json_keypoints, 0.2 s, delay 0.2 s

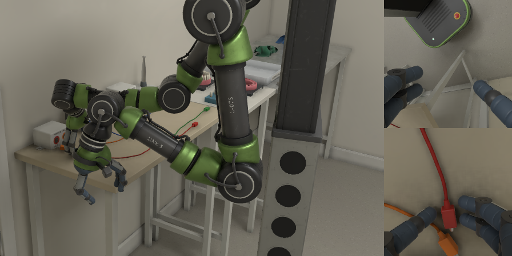R 595 -199 19, 6 -2 -100, 19 98 -1, 25, tips 0 -22 145, 12 20 146, -12 20 146. L 332 211 126, -15 -30 -94, 69 65 -32, 59, tips 0 39 145, 12 -37 147, -12 -37 147. Base. Camera -80 1243 769, 18 -91 -39, -98 -21 5
{"right": {"points": [587.5, -196.3, 138.7, 590.8, -220.7, 19.1, 599.4, -176.3, 18.8], "thumb": [0.0, -21.9, 145.2], "index": [11.5, 20.2, 146.4], "middle": [-11.5, 20.5, 146.3]}, "left": {"points": [350.1, 246.9, 239.1, 359.1, 237.0, 113.4, 304.2, 185.8, 138.5], "thumb": [0.0, 38.9, 145.2], "index": [11.5, -37.3, 146.8], "middle": [-11.5, -37.4, 146.8]}, "base": [0.0, 0.0, 0.000]}

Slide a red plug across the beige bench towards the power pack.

{"right": {"points": [586.9, -196.2, 145.9, 590.6, -220.9, 26.3, 599.4, -175.5, 26.1], "thumb": [0.0, -22.0, 145.5], "index": [11.5, 21.2, 146.4], "middle": [-11.5, 21.5, 146.2]}, "left": {"points": [350.2, 246.8, 239.1, 359.3, 237.0, 113.4, 304.3, 185.7, 138.4], "thumb": [0.0, 39.1, 145.3], "index": [11.5, -37.3, 146.9], "middle": [-11.5, -37.3, 146.9]}, "base": [-0.1, 0.0, 0.000]}
